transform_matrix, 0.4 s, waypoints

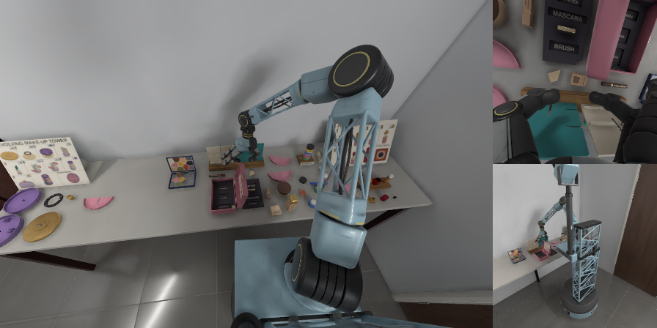R 649 181 957, -13 10 -99, -17 98 13, 48, tips 0 -37 158, 30 124 157, 0 34 161, -30 124 157. Base. Camera 16 200 1705, 63 -3 -78, -5 -100 0
matrix: -0.977 -0.171 -0.131 0.649 -0.185 0.977 0.105 0.181 0.111 0.126 -0.986 0.957; gripper: 0.048; thumb: 0.000 -0.037 0.158; index: 0.030 0.124 0.157; middle: 0.000 0.034 0.161; ring: -0.030 0.124 0.157
base: 0.000 0.000 0.000

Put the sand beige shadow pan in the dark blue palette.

matrix: -0.982 0.141 -0.122 0.650 0.120 0.978 0.168 0.100 0.143 0.151 -0.978 0.945; index: 0.030 0.125 0.157
